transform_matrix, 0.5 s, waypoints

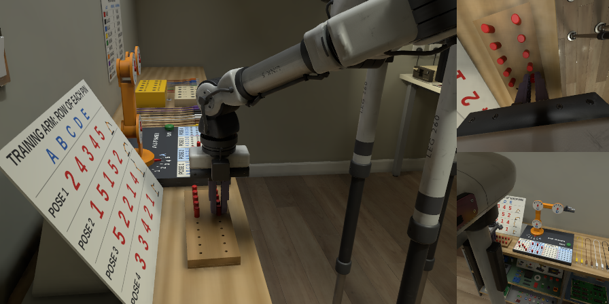R 550 135 39, 0 -1 -100, -100 0 0, 10. Camera 610 815 430, -11 -92 -37, -99 11 1
matrix: 0.000 -1.000 0.002 0.550 -1.000 0.000 -0.009 0.135 0.009 -0.002 -1.000 0.039; gripper: 0.010

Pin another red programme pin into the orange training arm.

matrix: 0.000 -1.000 0.002 0.547 -1.000 0.000 -0.009 0.083 0.009 -0.002 -1.000 0.091; gripper: 0.000
